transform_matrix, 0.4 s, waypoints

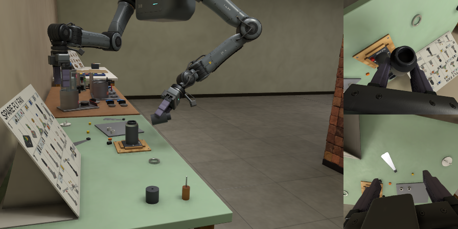R 541 22 259, 0 0 -100, 0 -100 0, 94. L 243 329 141, 72 7 -69, 54 57 62, 44. Base. Camera 960 1319 438, -60 -76 -23, -79 61 3
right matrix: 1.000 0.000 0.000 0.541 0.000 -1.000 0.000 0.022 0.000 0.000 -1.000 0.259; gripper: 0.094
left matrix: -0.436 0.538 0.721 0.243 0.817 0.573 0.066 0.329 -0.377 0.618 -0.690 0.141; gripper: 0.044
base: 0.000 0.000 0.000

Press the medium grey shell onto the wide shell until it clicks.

left matrix: -0.124 0.681 0.722 0.256 0.991 0.123 0.054 0.318 -0.052 0.722 -0.690 0.159; gripper: 0.034
